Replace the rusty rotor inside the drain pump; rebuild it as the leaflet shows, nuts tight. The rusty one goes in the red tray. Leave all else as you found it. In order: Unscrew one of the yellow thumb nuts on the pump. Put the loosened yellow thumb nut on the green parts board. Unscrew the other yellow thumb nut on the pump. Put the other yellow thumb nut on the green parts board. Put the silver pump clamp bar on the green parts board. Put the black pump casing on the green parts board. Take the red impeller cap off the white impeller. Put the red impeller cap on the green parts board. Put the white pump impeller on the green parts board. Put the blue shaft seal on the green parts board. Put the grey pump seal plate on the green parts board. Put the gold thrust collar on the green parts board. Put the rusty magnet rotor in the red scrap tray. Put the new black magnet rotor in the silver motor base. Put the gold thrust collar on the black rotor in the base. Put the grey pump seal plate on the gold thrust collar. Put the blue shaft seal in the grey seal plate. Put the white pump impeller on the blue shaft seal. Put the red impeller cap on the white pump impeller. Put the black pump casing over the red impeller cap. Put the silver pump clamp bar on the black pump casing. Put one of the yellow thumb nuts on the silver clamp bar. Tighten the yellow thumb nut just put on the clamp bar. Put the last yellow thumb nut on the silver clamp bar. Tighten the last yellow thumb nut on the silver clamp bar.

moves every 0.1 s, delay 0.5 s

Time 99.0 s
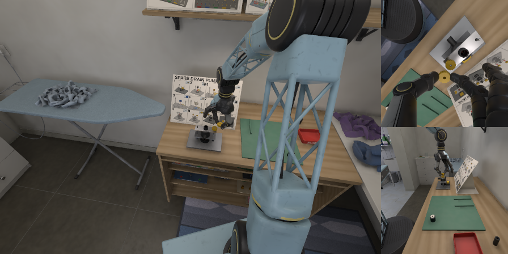C545 R544668427500600500448500585023t500476675i530595676m500522677r470595676e554522342

R539523493500505500500
R532521495501504500500
R522518496501503499500
R512514497500502499500
R504507499
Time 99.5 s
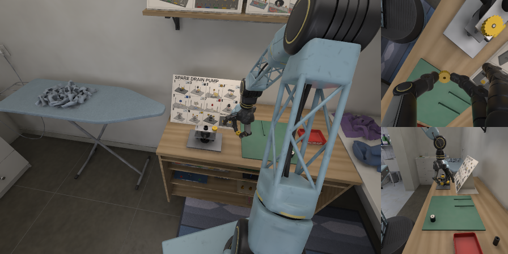C545 R570680423500600500459500591023t500476675i530595676m500522677r470595676e565526345

hold
hold
hold
R500505501
R500510501
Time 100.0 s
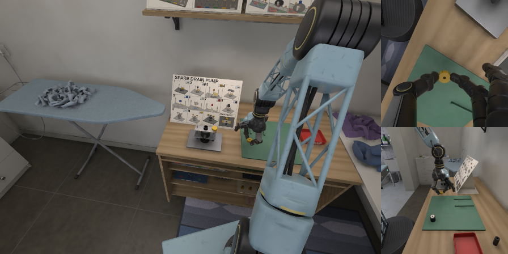C545 R585691420500600500466500594023t500476675i530595676m500522677r470595676e573531350

R500514501
R500514501
R500512500
R500509500
R500506500501500500500
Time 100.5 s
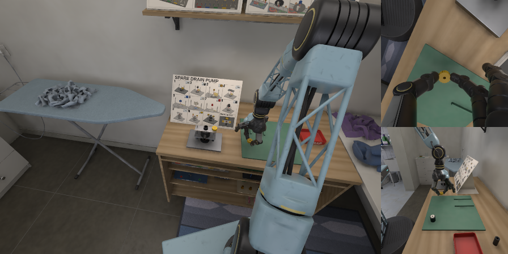C545 R585692420500600500466500594023t500476675i530595676m500522677r470595676e573531351

R500505500
hold
hold
hold
R500501500
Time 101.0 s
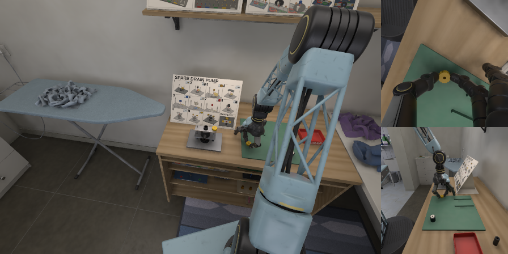C545 R585698421500600499466501594023t500476675i530595676m500522677r470595676e574535355

hold
R500502500
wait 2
Rt500507498m500489497
Rt500501500m500499500
Rt500499500m500501500
Rt500499500
Rt500498500m500501500
Rt500498500m500501500
Rt500494500m500504500
Rt500493500m500505500
